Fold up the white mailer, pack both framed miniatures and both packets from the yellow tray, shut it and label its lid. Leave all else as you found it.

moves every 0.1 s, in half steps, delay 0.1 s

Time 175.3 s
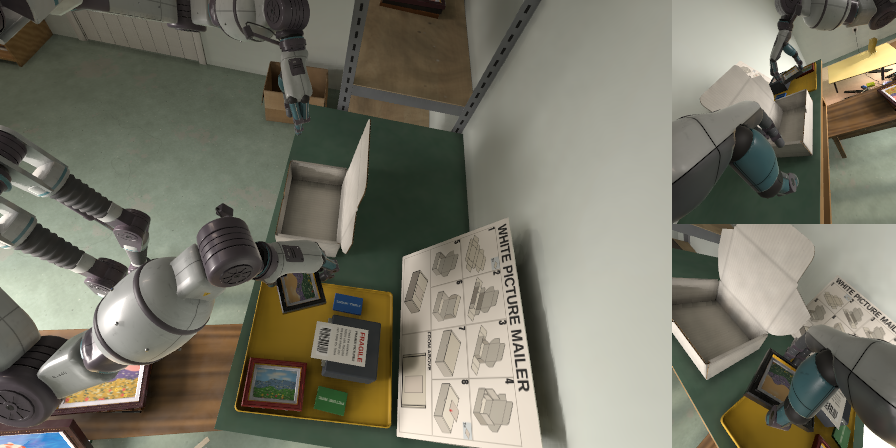C559 R499680322501600499595499532089t521505654i530614655m506614654e388684269 L491672431503600492463509592033t522479653i522406654m508446592e402662525

R490500563501462501500
R493498563501462501500
R494498565503462500500
R497500565503460500500
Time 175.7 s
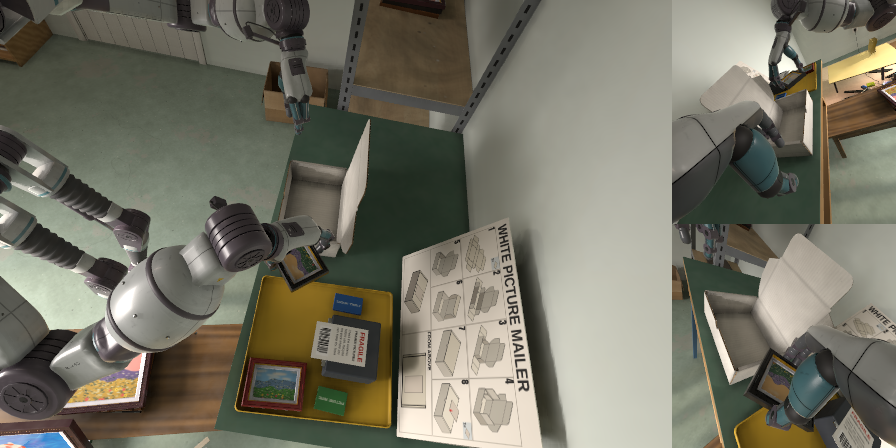C559 R498680335501600500583499556089t521505654i530614655m506614654e392683271 L491672431503600492463508592033t522479653i522406654m508446592e402662525

R501498564500460500500
R506498563500462500500
R507500564501462499500
R511500563503462500500
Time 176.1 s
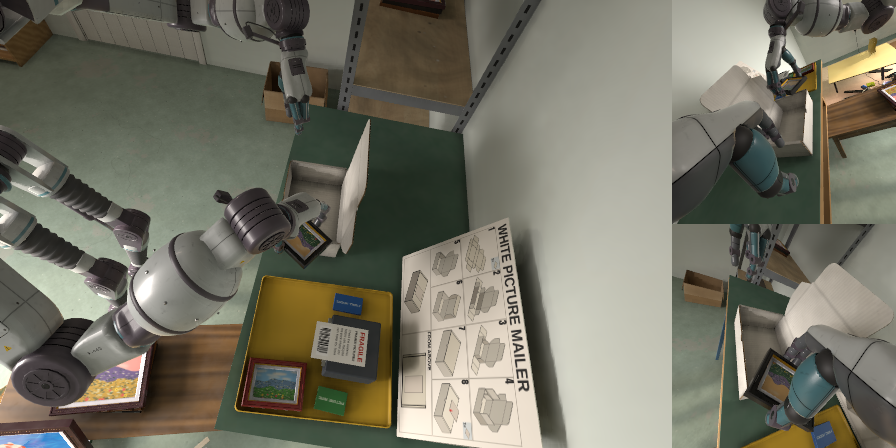C559 R498680349501600500564499577089t521505654i530614655m506614654e399681276 L491672431503600492463508592033t522479653i522406654m508446592e402662525

R514498563501462501500
R517498563500462500500
R517498563500462500500
R517498563501462499500
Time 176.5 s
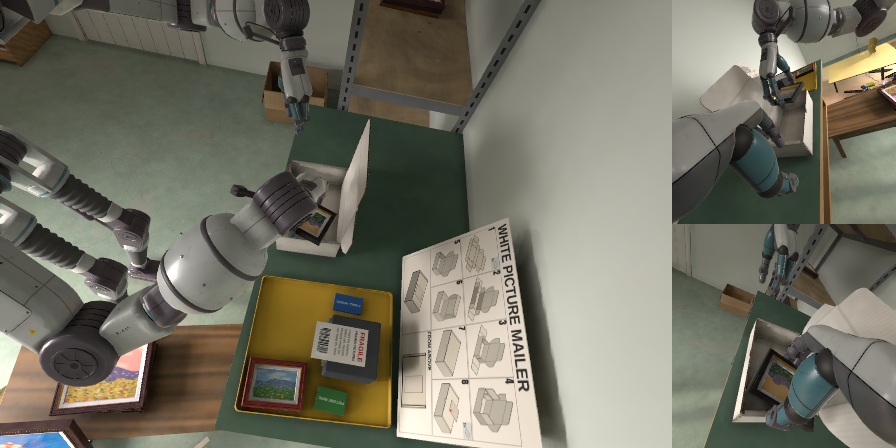C559 R501680362501600501541499591089t521505654i530614655m506614654e408677284 L491672431503600492463508592033t522479653i522406654m508446592e402662525

R517498563501462499500
R517500563500462500500
R516498559500464500500
R511496539500478500500
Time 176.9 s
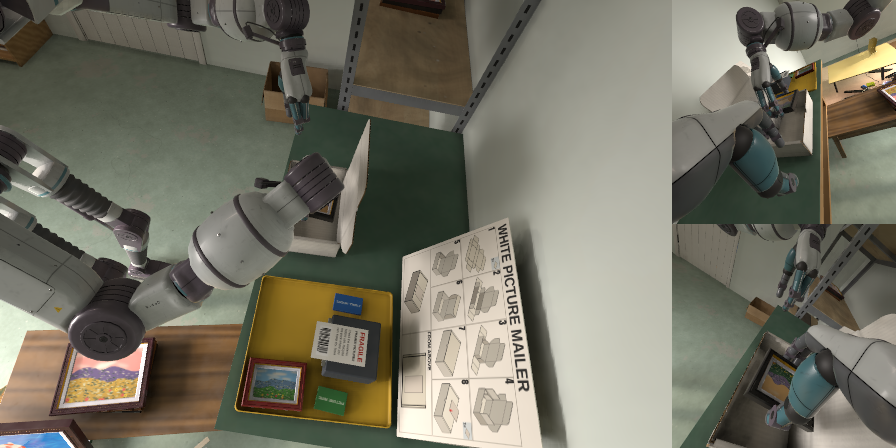C559 R505680374500600501514499599089t521505654i530614655m506614654e418673294 L491672431503600492463508592033t522479653i522406654m508446592e402662525

R504498516500492500500
hold
hold
hold
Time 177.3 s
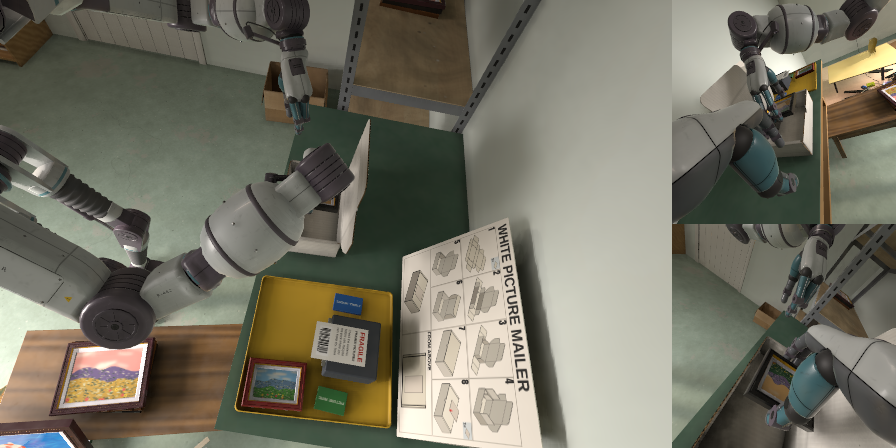C559 R506680378500600501508499600089t521505654i530614655m506614654e422670299 L491672431503600492463509592033t522479653i522406654m508446592e402662525

hold
R501526501
R501550504
R500568503
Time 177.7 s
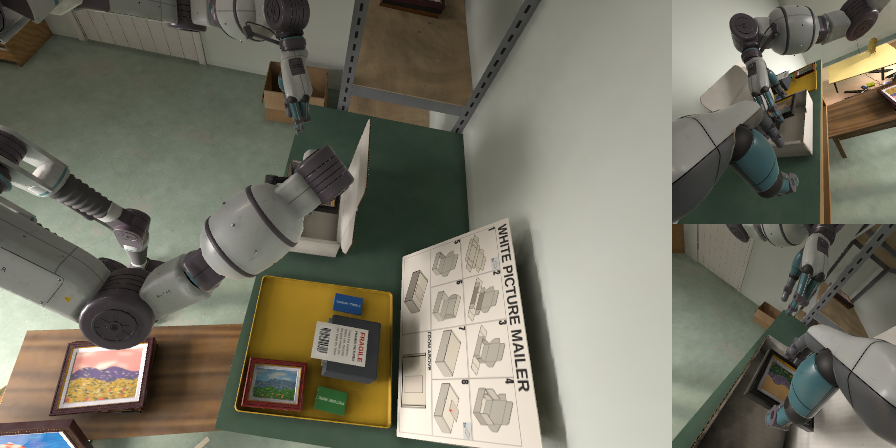C559 R506683378500600501508499600089t521505654i530614655m506614654e421671299 L491672431503600492463509592033t522479653i522406654m508446592e402662525

R501564501
R500566500
R499564501
R499550501501500499500
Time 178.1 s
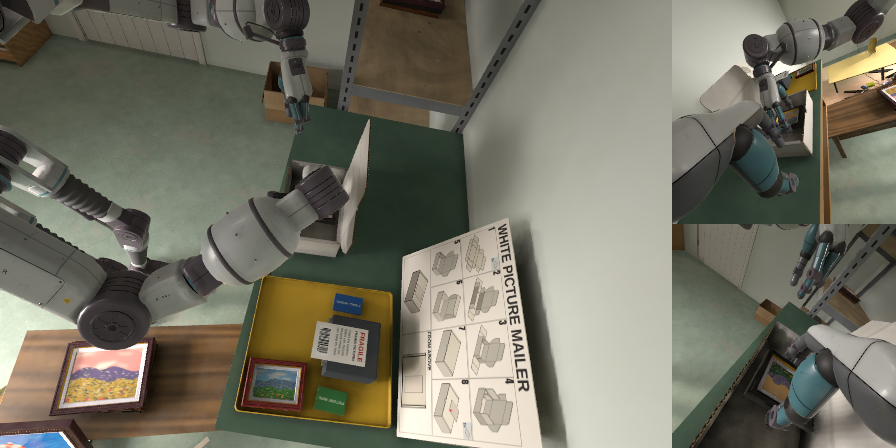C559 R506697378500600501508499600089t521505654i530614655m506614654e417676299 L491672431503600492463509592033t522479653i522406654m508446592e402662525

R500536500t499527499m501489499
R501524499
R500518500
R499512501
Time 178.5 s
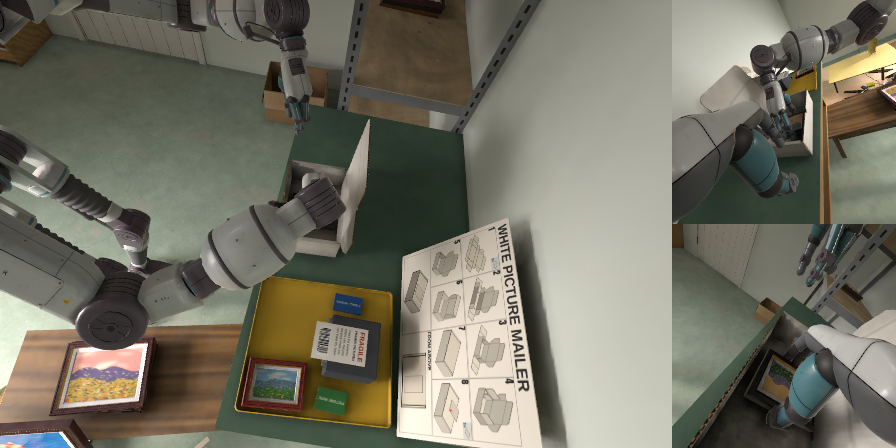C559 R506704378500600501508499600089t520505654i530614655m506615654e415679300 L491672431503600492463509592033t522479653i522406654m508446592e402662525

hold
hold
Rt502527499
hold
R500504500
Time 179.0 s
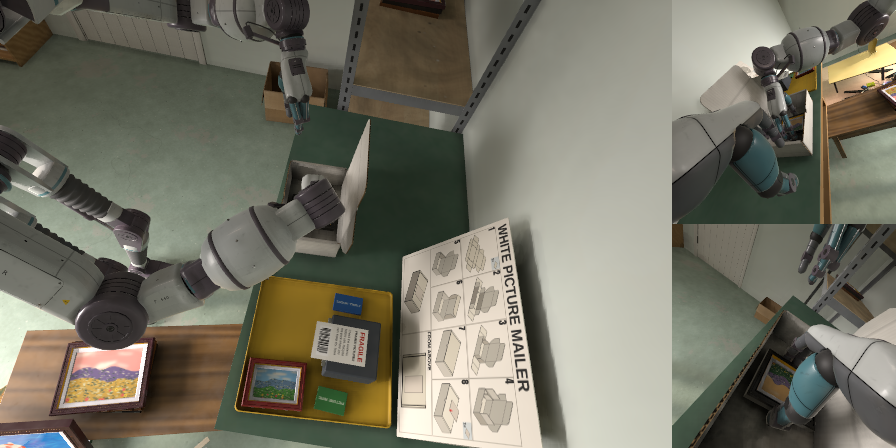C559 R506705379501600501508499600089t520505654i530614655m506614654e414680300 L491672431503600492463509592033t522479653i522406654m508446592e402662525

R500506500
R500500500
hold
hold
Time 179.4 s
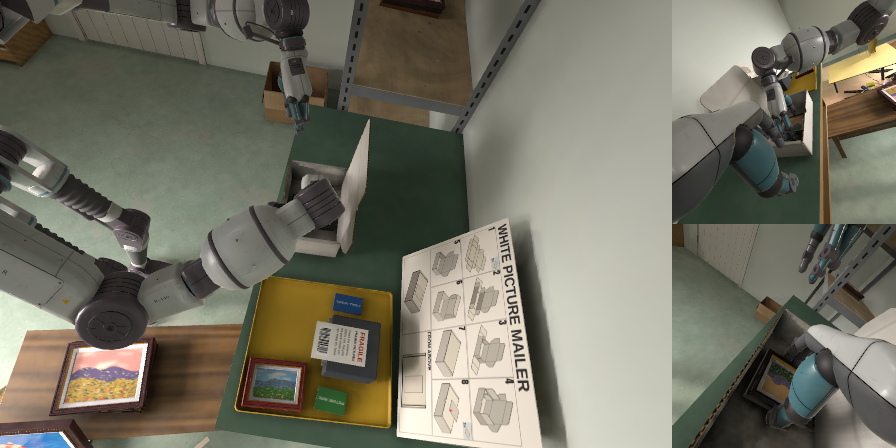C559 R506705379501600501508499600089t521505654i530614655m506614654e415679300 L491672431503600492463509592033t522479653i522406654m508446592e402662525

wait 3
Rt502524500i499486501m500491499
Rt501511501i500494501m500496500
Rt500499500i500501500m500500501
Rm500501500
hold
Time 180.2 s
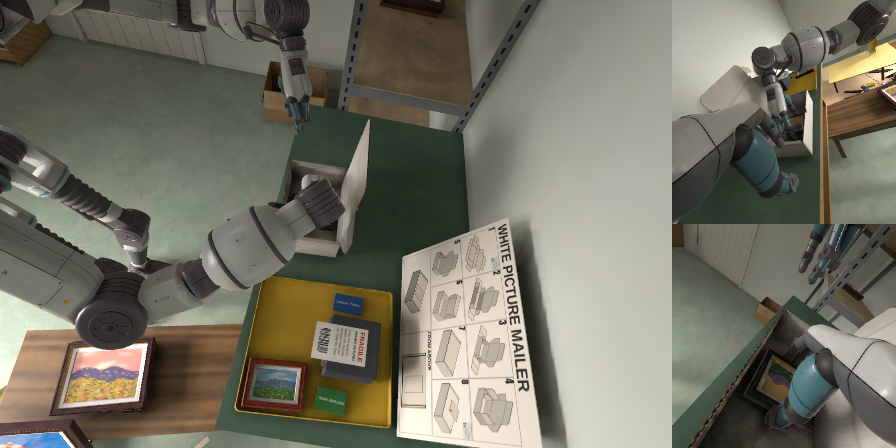C559 R506705379500600501508499600091t521504654i530615656m506615654e414680300 L491672431503600492463509592033t522479653i522406654m508446592e402662525

Rt499500500i500501500m500501500
Rt500499500i500502500m500502500
Rt500493500i500506500m500506500
Rt500491500i500507500m500506500
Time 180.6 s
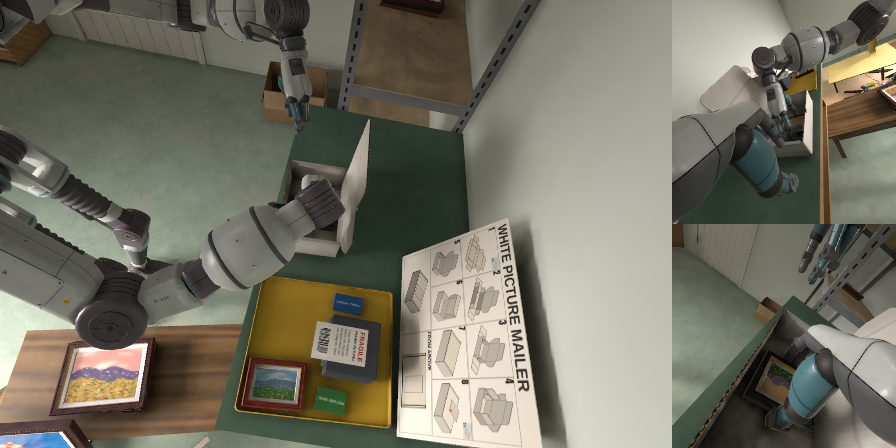C559 R506705379500600501508499600095t521502654i530617655m506617654e414680300 L491672431503600492463509592033t522479653i522406654m508446592e402662525

hold
Ri500501499
hold
R500498500i500499499
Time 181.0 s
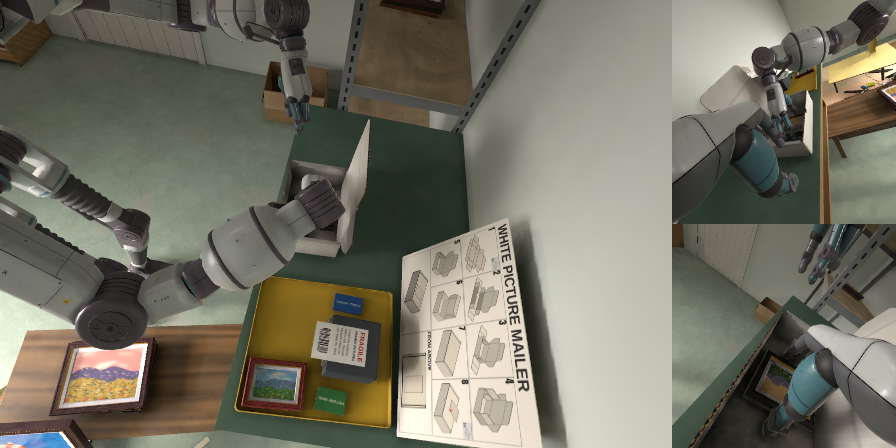C559 R506705379500600501508499600110t521493654i530623655m506623654e414680300 L491672431503600492463509592033t522479653i522406654m508446592e402662525

hold
R500496500
R499488499
R500476500
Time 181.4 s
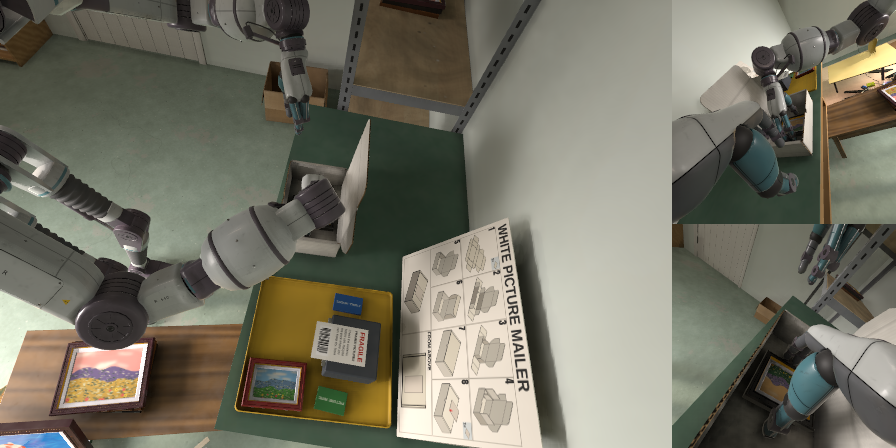C559 R506705379500600501508499600109t521493654i530622654m506623654e415680300 L491672431503600492463509592033t522479653i522406654m508446592e402662525

R501446499
R500414500
R501390499
R500388500
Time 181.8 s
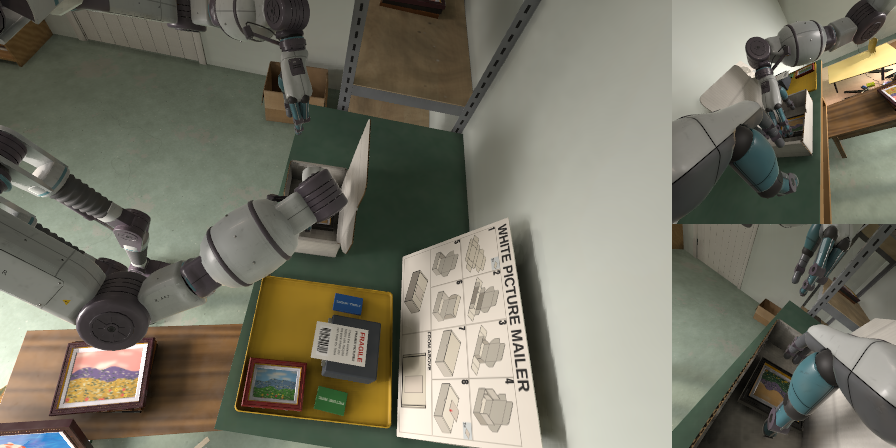C559 R506694378501600501508498600109t521493654i530622654m506623654e417676299 L491672431503600492463509592033t522479653i522406654m508446592e402662525

R500418500
R500462500
R500496500
hold
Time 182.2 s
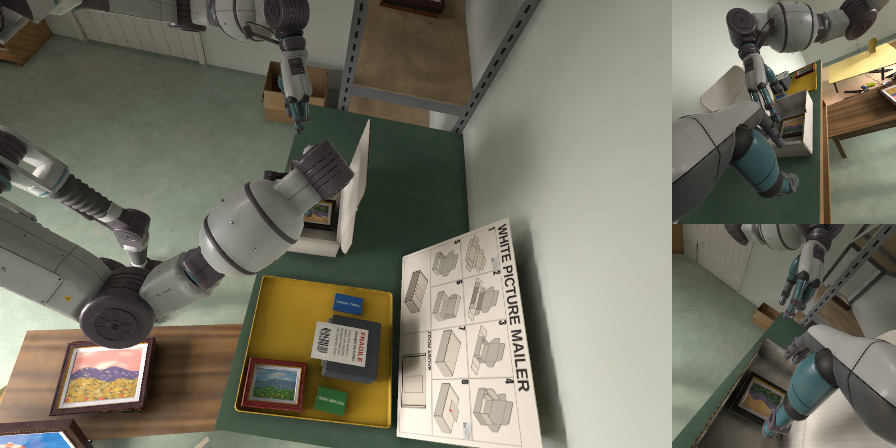C559 R506678378501600502508498600109t521493654i530622654m506623654e422670299 L491672431503600492463509592033t522479653i522406654m508446592e402662525

Rt501499500i500501500m499501500
R496500469
R490502427m500501500
R489502396
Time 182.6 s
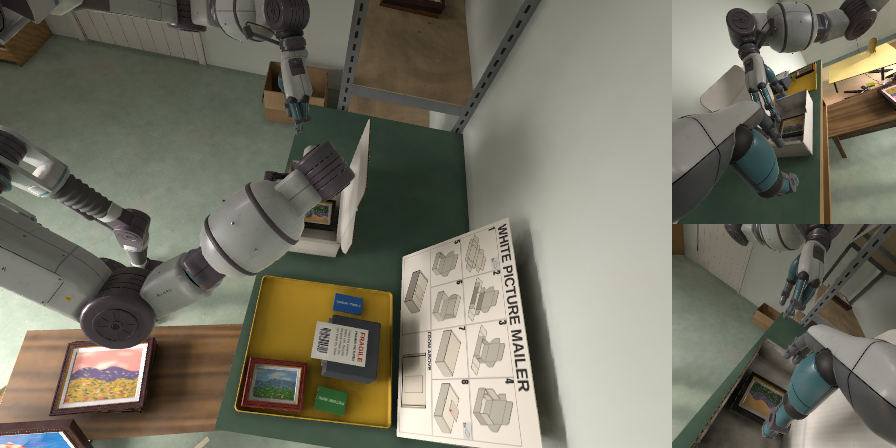C559 R506678377500600501508498600111t521492654i530623654m506623654e422670298 L491672431503600492463509592033t522479653i522406654m508446592e402662525

R488502389
R489500391499500501500
R488502392
R488502395
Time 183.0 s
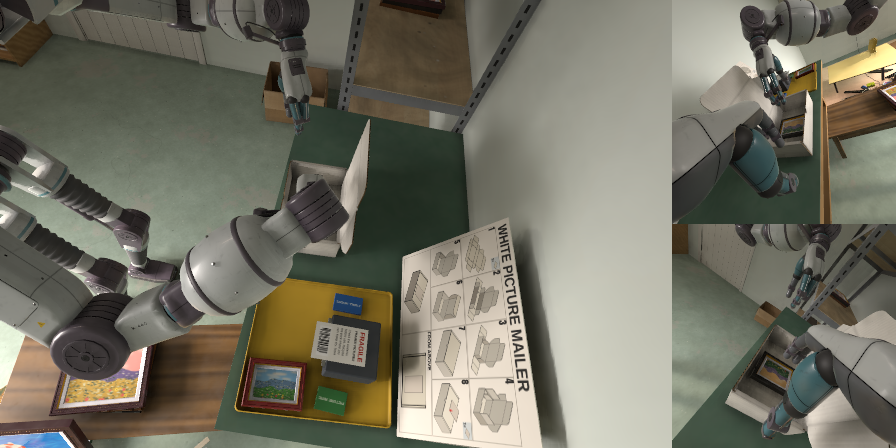C559 R503678355501600502508498600112t522492654i530623654m506624654e415670284 L491672430503600492463509592033t522479653i522406654m508446592e402662525

R488502392
R488500392
R488502392
R489502393
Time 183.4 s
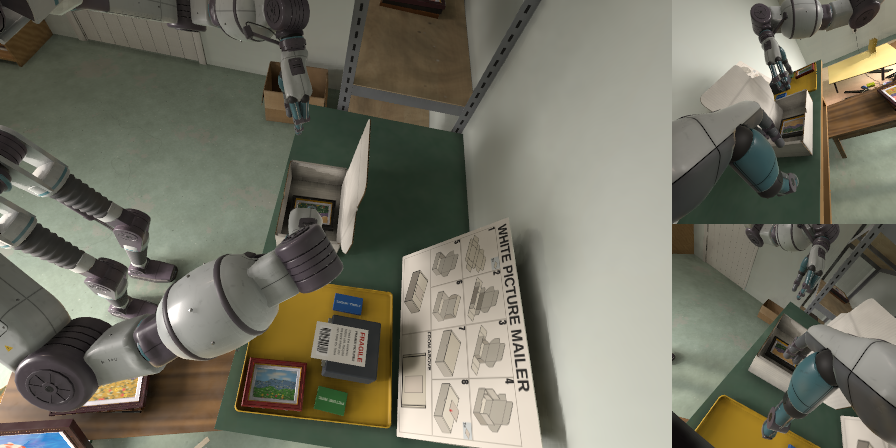C559 R500678333501600501508499600112t522492654i530623654m506624654e408669273 L491672431503600492463509592033t522479653i522406654m508446592e402662525

R488502392
R488502392
R488502392
R489500393
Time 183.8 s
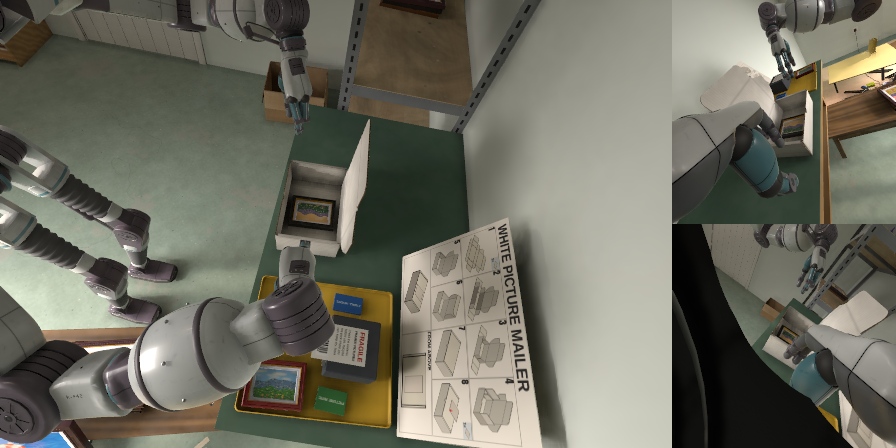C559 R497678311500600501508499600111t522492654i530623654m506624654e401667262 L491672431503600492463509592033t522479653i522406654m508446592e402662525

R488500392
R489502393e473460446
R489502393e471452442
R489512399
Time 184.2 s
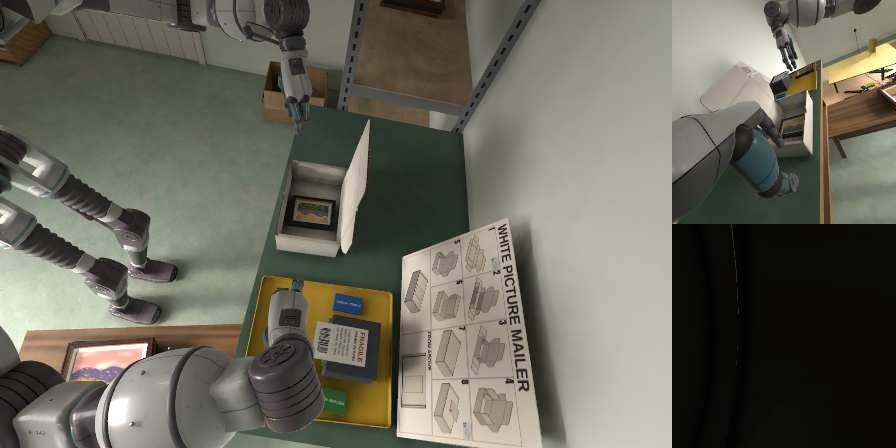C559 R495679289500600501508499600111t522492654i530623654m506624654e395662253 L491672431503600492463509592033t522479653i522406654m508446592e402662525

R490532412
R494558443
R498574474
R500564497
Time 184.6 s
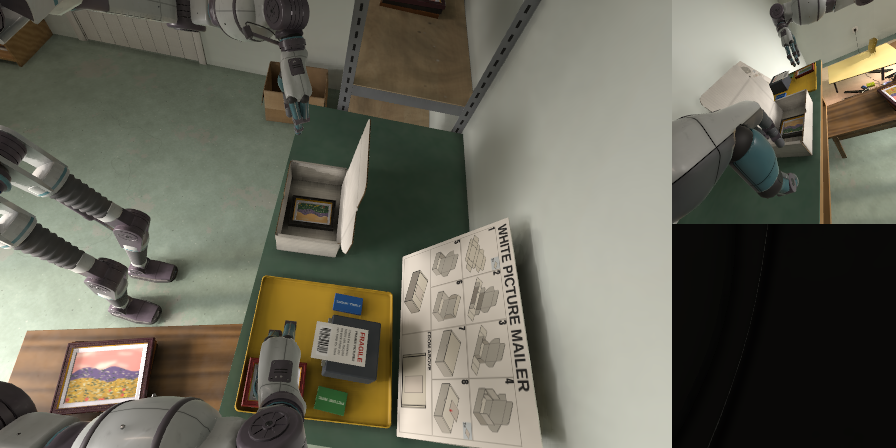C559 R493684271500600501508499600112t522492654i530623654m506624654e390658247 L491672431503600492463509592033t522479653i522406654m508446592e402662525

R500530503
hold
hold
R499518499
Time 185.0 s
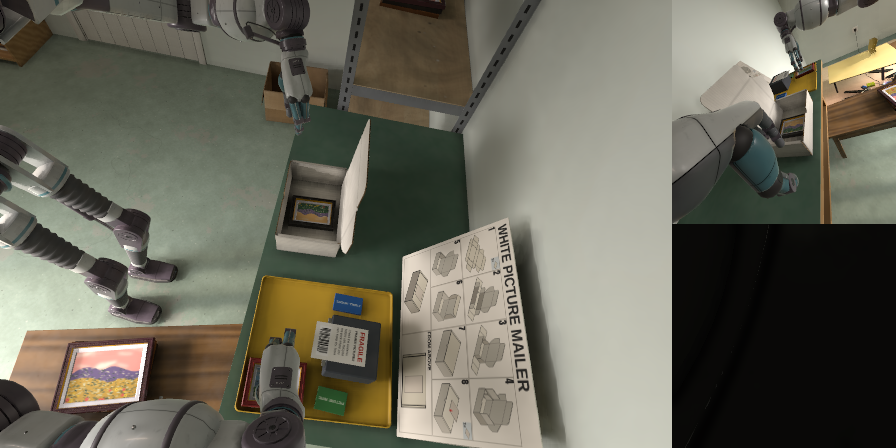C559 R493692271500600500508500600111t522492654i530623654m506624654e388661248 L491672431503600492463509592033t522479653i522406654m508446592e402662525

R499538499
R497550500
R497544503
R499526517
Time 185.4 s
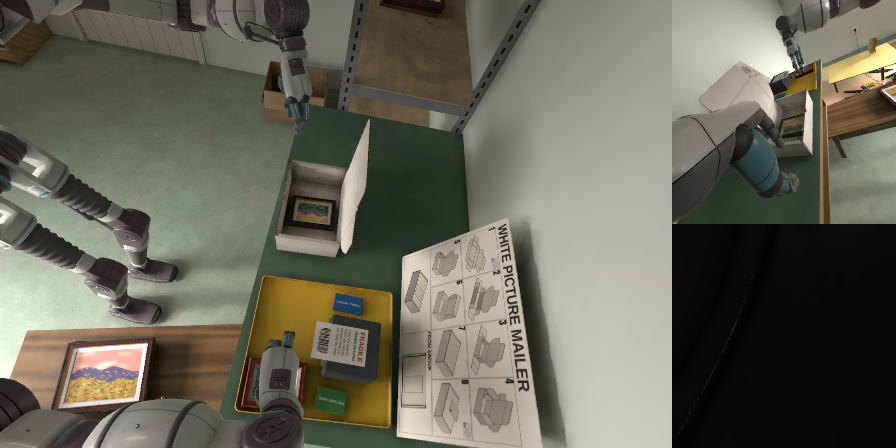C559 R492699271500600500508500600111t522492654i530623654m506624654e387663248 L491672431503600492463509592033t522479653i522406654m508446592e402662525

R501508534
R502500544
R501502543t500501500
R502502528
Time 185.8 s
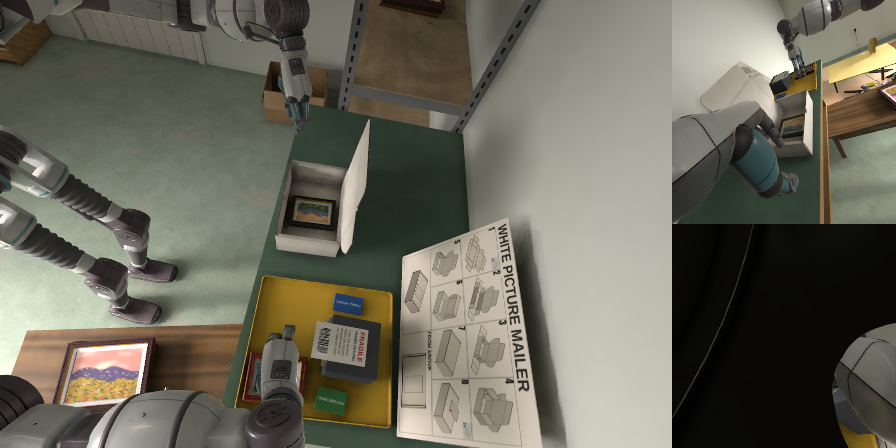C559 R492702276500600500508500600112t522491653i530623654m506624654e387665250 L491672431503600492463509592033t522479653i522406654m508446592e402662525

R501496510
R499478490
R499462482
R499468484
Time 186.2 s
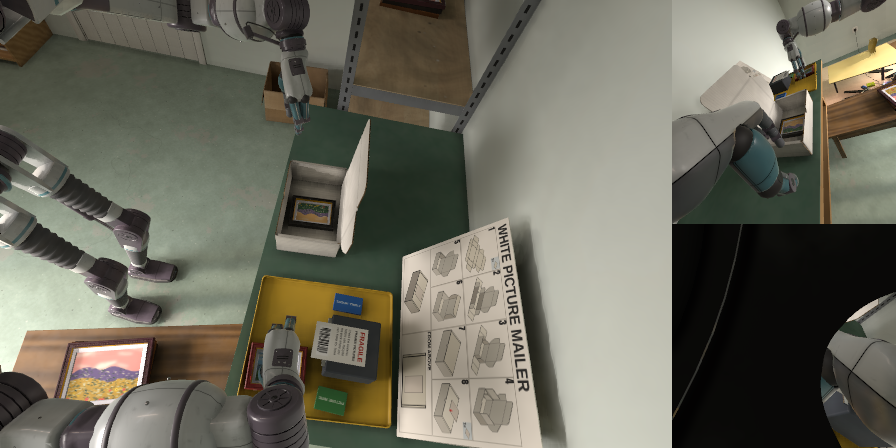C559 R493701279500600500508500600111t522492653i530623654m506624654e387666251 L491672431503600492463509592033t522479653i522406654m508446592e402662525

hold
hold
R501500501
hold
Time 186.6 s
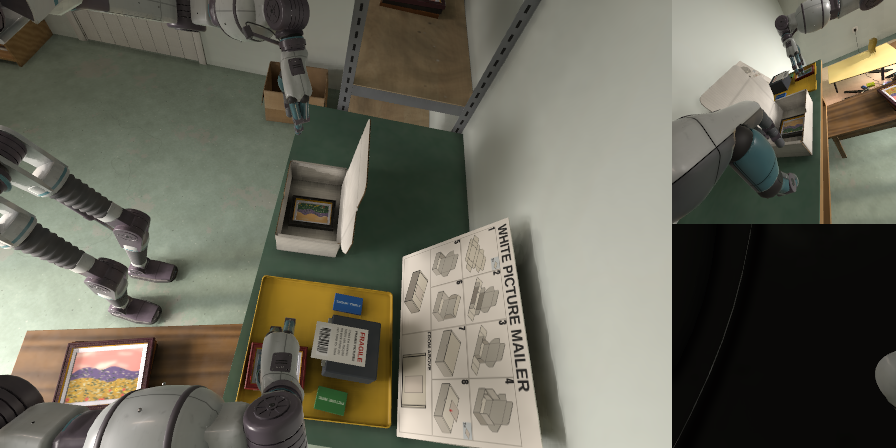C559 R492697277500600500508500600111t522492653i530623654m506624654e388664250 L491672431503600492463509592033t522479653i522406654m508446592e402662525

hold
R500514503500498500500
R501528504500496500500
R501534504501496501500
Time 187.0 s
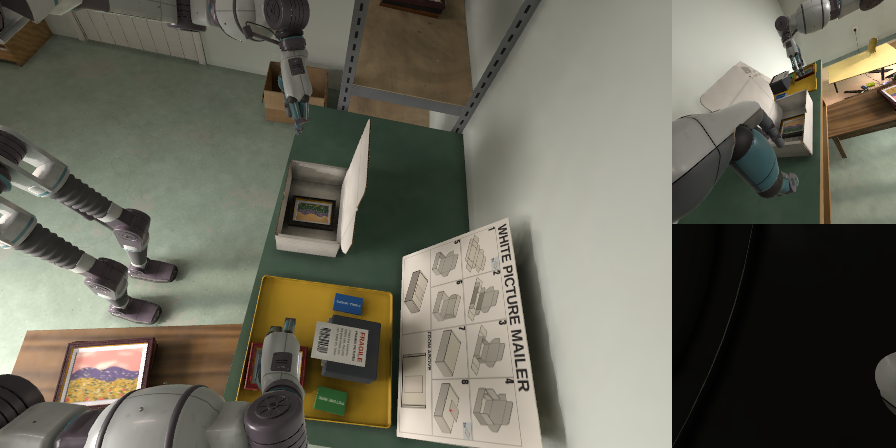C559 R492698278500600500507500600111t522492653i530623654m506624654e388664250 L491672431503600492463509592033t522479653i522406654m508446592e402662525

R501528501
R500524500
R500522500
R500514500
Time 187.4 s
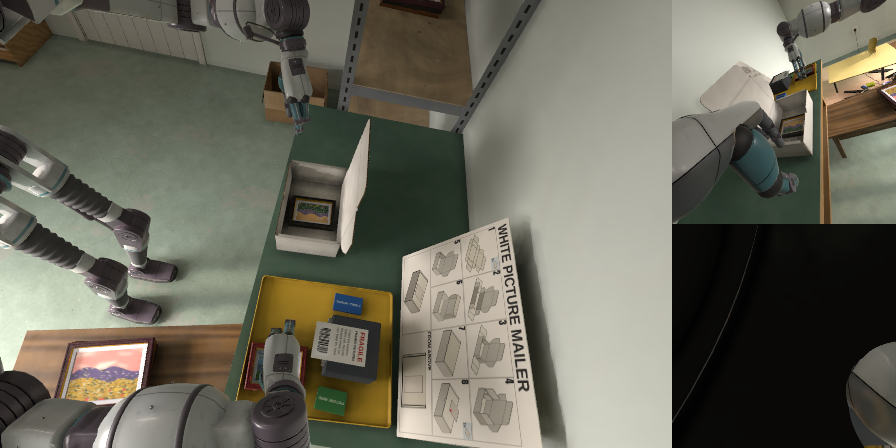C559 R493704278499600501505499600111t522492653i530623654m506624654e388666251 L491672431503600492463509592033t522479653i522406654m508446592e402662525

hold
hold
Rt500503500i500495500m500496500
Rt500505500i500494500m500494500
Ri500494500
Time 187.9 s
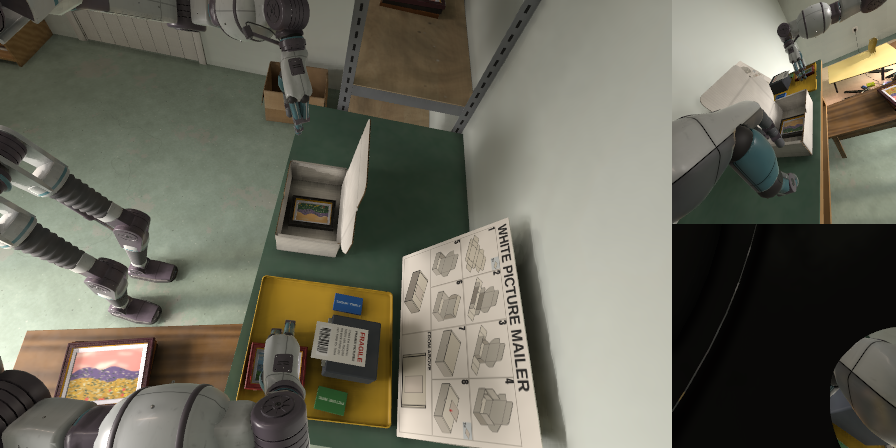C559 R493705278500600501505499600108t522493653i530620654m506622654e388667252 L491672431503600492463509592033t522479653i522406654m508446592e402662525

Rt500505500i500494500m500494500
Rt500505500i500494500m500494500
Rt500506500i500494500m500494500
R499502501500500500500t500506500i500494500m500494500
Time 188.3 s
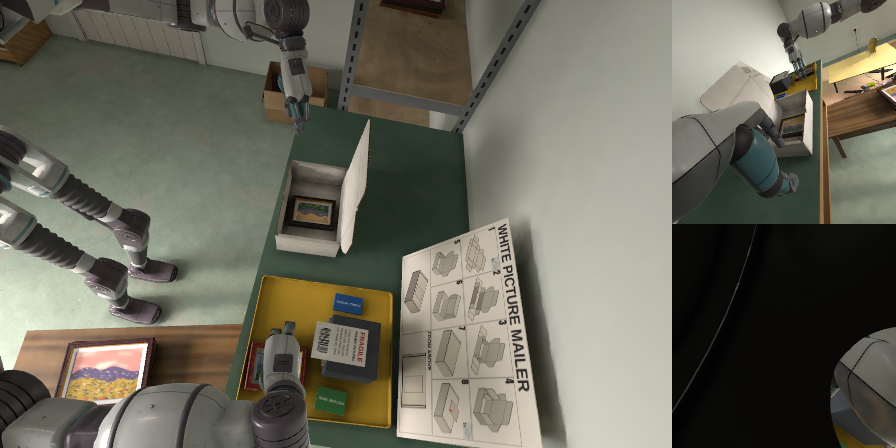C559 R493705278500600501505499600096t522497653i530612654m506615654e388667252 L491672431503600492463509592033t522479653i522406654m508446592e402662525

Rt500507500i500499500m500495500
R499502499t500502500m500495500
Rt500503501i500498501m500500501
Rt500513501i500490500m500497500
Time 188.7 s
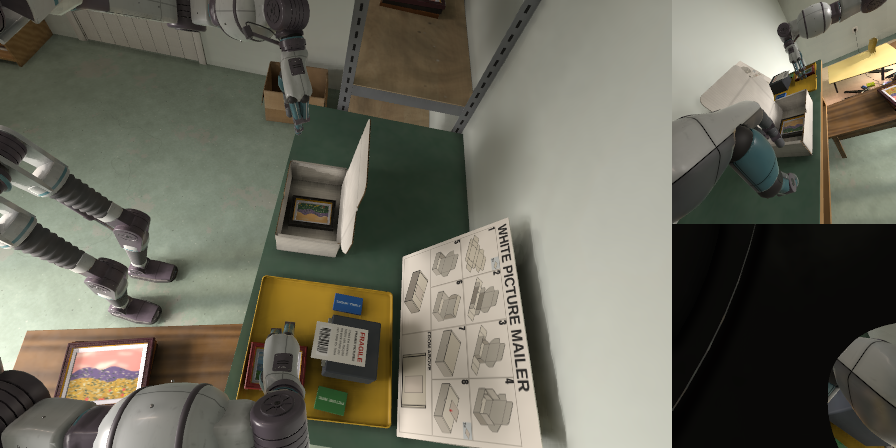C559 R493705278500600500505500600093t521499653i530612654m506612654e388667252 L491672431503600492463509592033t522479653i522406654m508446592e402662525

Rt501525501i499484500m500493500
R500504500t501534499i499479499m500489499
hold
hold
R500488500t502533499e502490493
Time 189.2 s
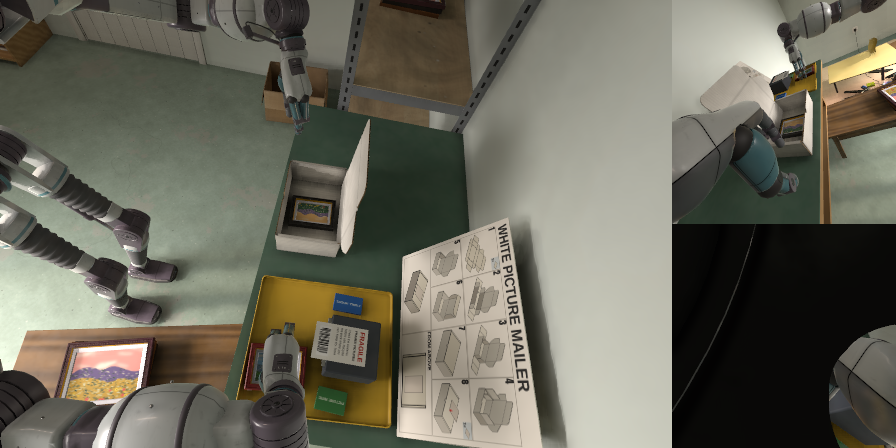C559 R493705278500600500505500600089t521501653i530610654m506611654e388667251 L491672431503600492463509592033t522479653i522406654m508446592e402662525

R499472499
R493450498
R484436501
R487414504
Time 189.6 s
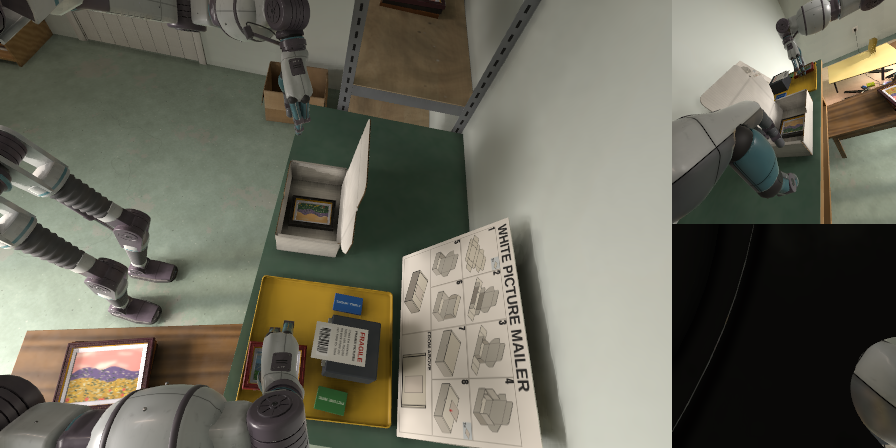C559 R492698278500600500505500600089t521501653i530610654m506611654e387664250 L491672431503600492463509592033t522479653i522406654m508446592e402662525

R494404511
R507422543
R515454579
R518482603500500503500
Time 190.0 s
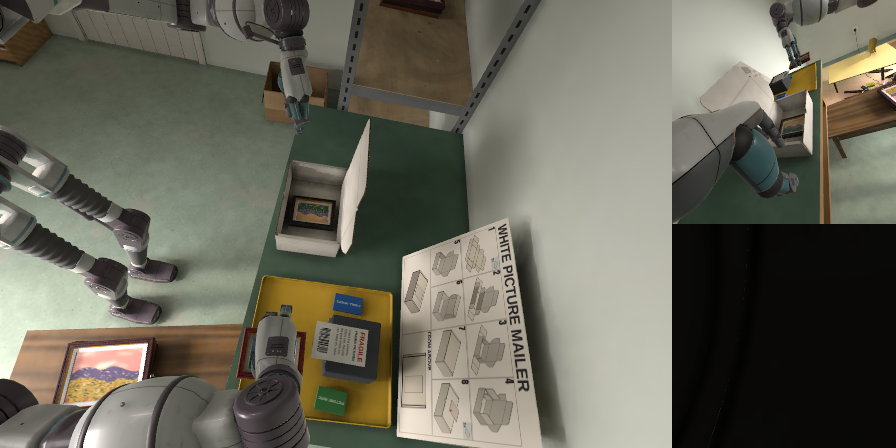C559 R491682283500600501506499600089t521501653i530610654m506611654e389660248 L491672430503600492463509592033t522479653i522406654m508446592e402662525

R518492611
R518498611
R518498611501502499500
R518500611
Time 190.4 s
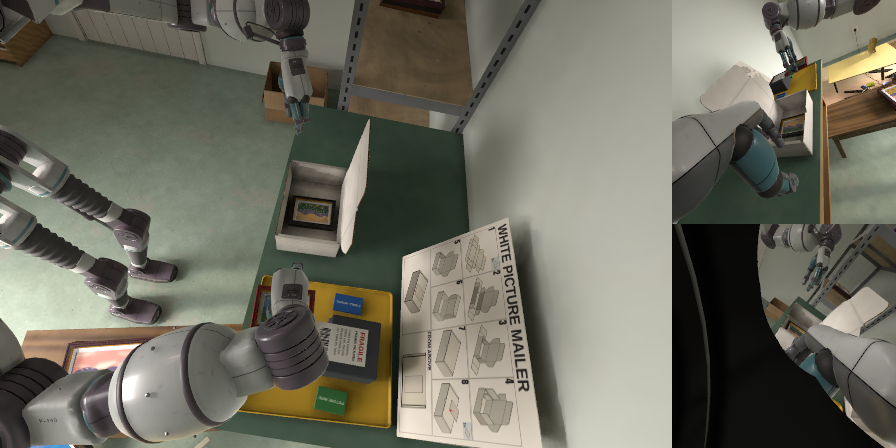C559 R495680306499600500506500600089t521501653i530610654m506611654e397663256 L491672431503600492463508592033t522479653i522406654m508446592e402662525

R518498611
R518500611
R519498610500500500500
R519500610
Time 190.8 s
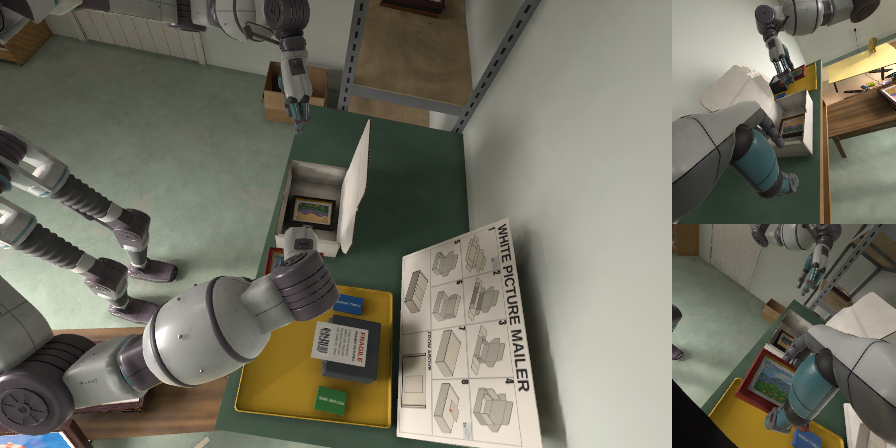C559 R499680328499600501507500600089t521501653i530610654m506611654e405666266 L491672431503600492463508592033t522479653i522406654m508446592e402662525

R519498610
R518500611501502499500
R518498611
R518498611e538496560
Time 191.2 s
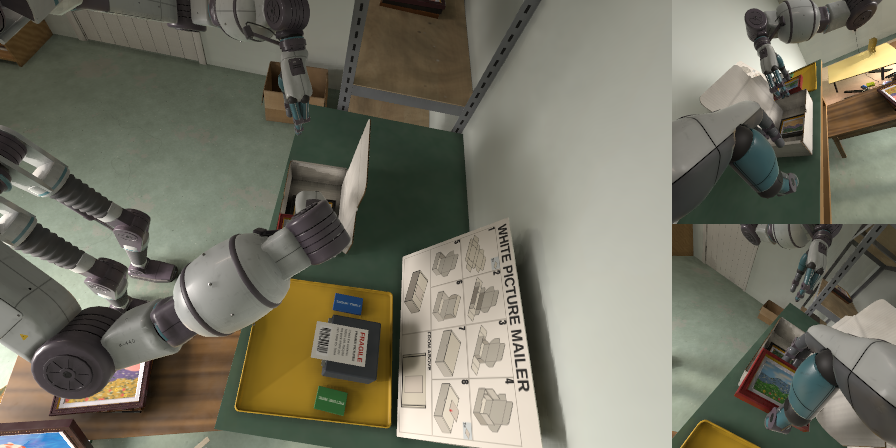C559 R503680351499600501508500600089t521501653i530610654m506611654e413668279 L491672431503600492463508592033t522479653i522406654m508446592e402662525

R518498611
R519498610500502500500
R517500604
R510498567
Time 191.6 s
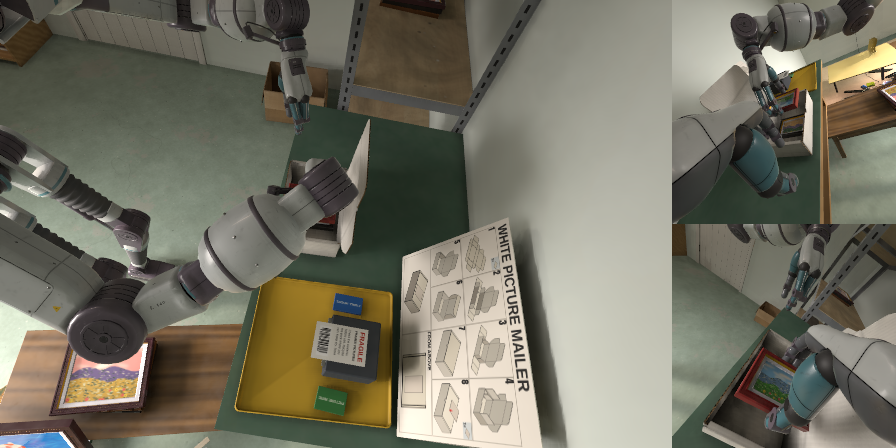C559 R507680374498600500508500600089t521501653i530610654m506611654e421667292 L491672431503600492463508592033t522479653i522406654m508446592e402662525

hold
R501498499
hold
R499504499
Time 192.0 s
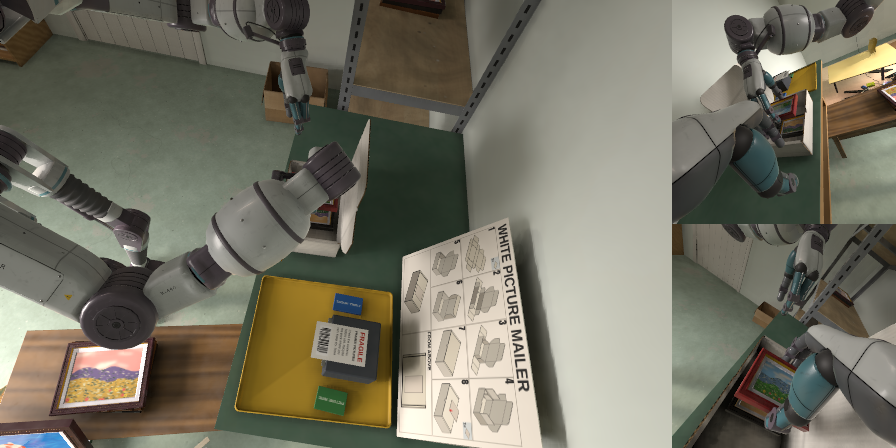C559 R508680379499600501508500600089t521501653i530610654m506611654e424666298 L491672431503600492463509592033t522479653i522406654m508446592e402662525

R500528503
R500554503
R500572500
R501570499
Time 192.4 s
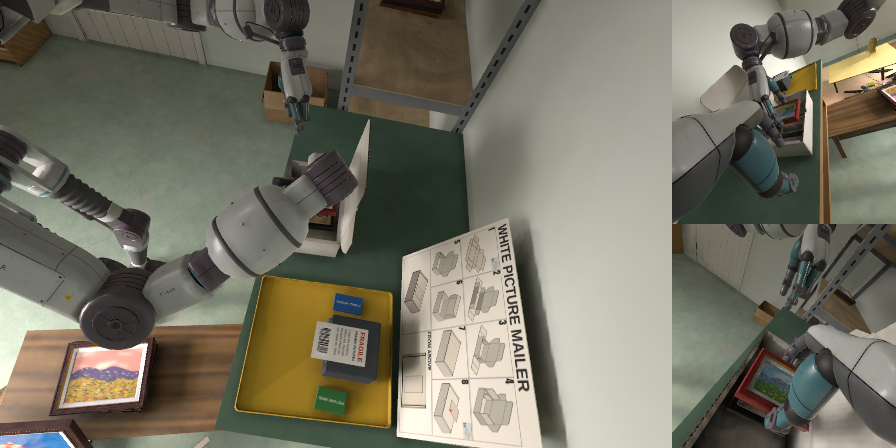C559 R508688380499600501508500600089t521501653i530610654m506611654e423668298 L491673431503600492463509592033t522479653i522406654m508446592e402662525

R500558500
R499546501
R500532500
R500524500
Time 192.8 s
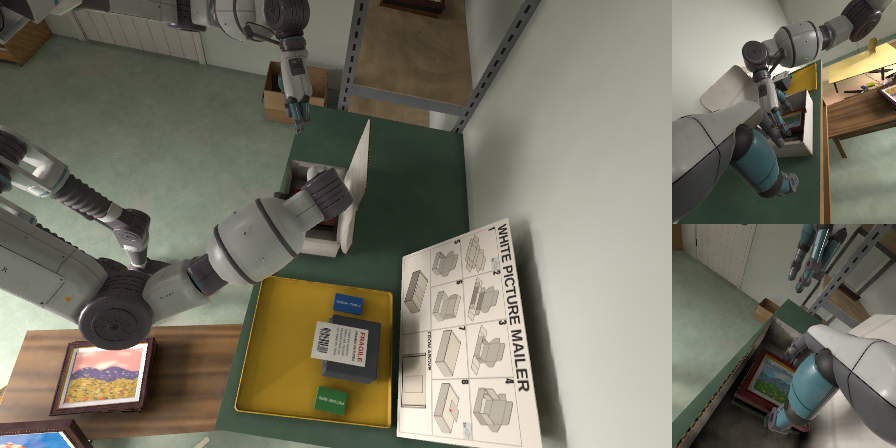C559 R508699380499600501508499600089t521501653i530610654m506611654e419673299 L491672431503600492463509592033t522479653i522406654m508446592e402662525

R499514501
hold
hold
hold
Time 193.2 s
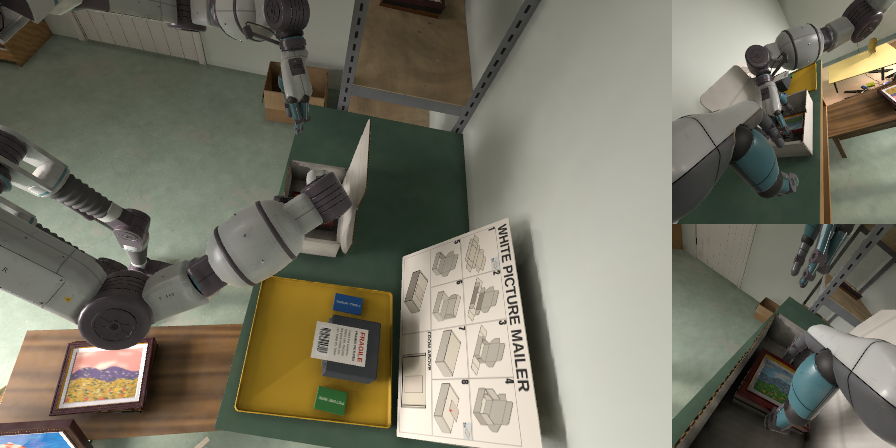C559 R508701380499600501508499600089t521501653i530610654m506611654e418674299 L491672431503600492463509592033t522479653i522406654m508446592e402662525

Rt501516501i500490500m500495500
Rt500501500i500499500m500499500
Rt500499500i500501500m500501500
hold
Rt500500501i500501500m500501500
Rt500500501i500501500m500501500
Rt500496500i500505500m500506500
Rt500493499i500510500m500509500
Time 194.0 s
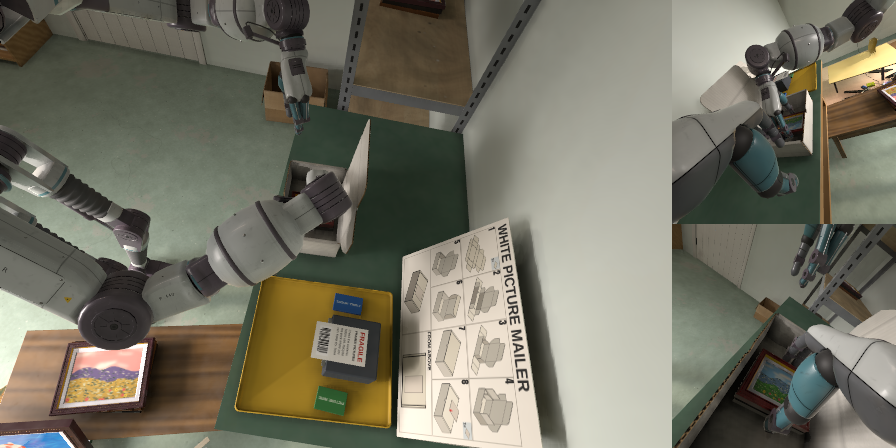C559 R508701380499600501508499600095t521498653i530612654m506613654e418674299 L491672431503600492463509592033t522479653i522406654m508446592e402662525

Ri500510500m500509500
Rt500498500
Ri500501500
hold
Rt500501500
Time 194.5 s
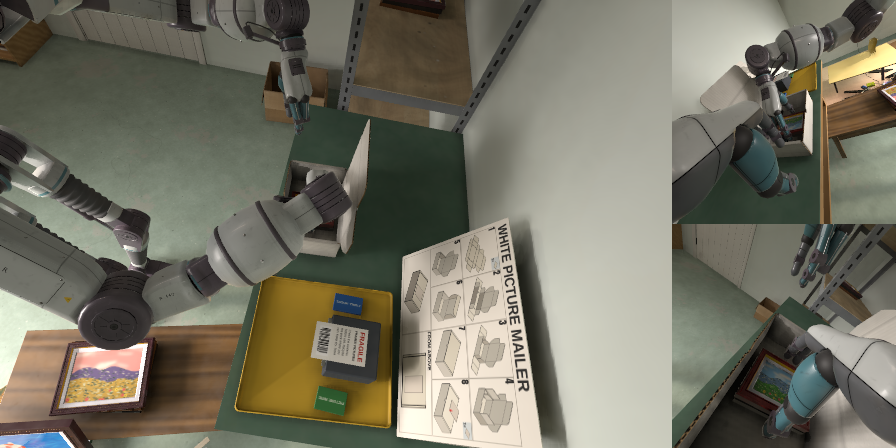C559 R508701380499600501508499600110t521492653i530623654m506623654e418674299 L491672431503600492463509592033t522479653i522406654m508446592e402662525

R501498499
hold
R500498500
R499492501
R500480500
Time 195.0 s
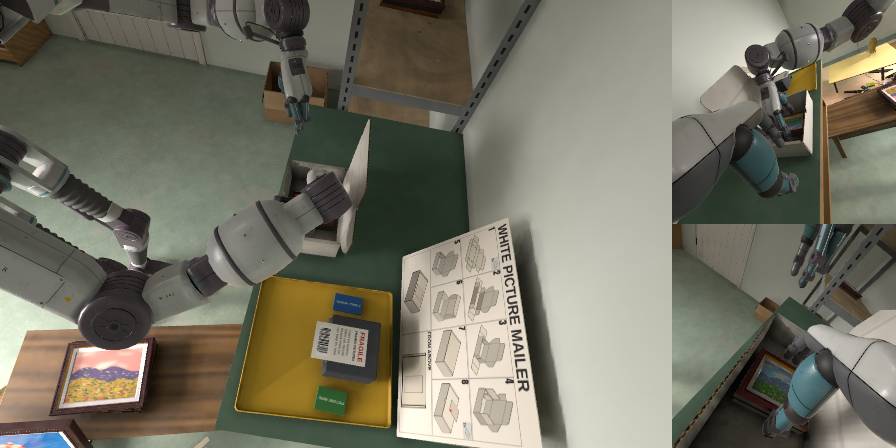C559 R508701380499600501508499600109t521493653i530622654m506623654e419674299 L491672431503600492463509592033t522479653i522406654m508446592e402662525

R501458499
R499436499
R499414499
R500402500
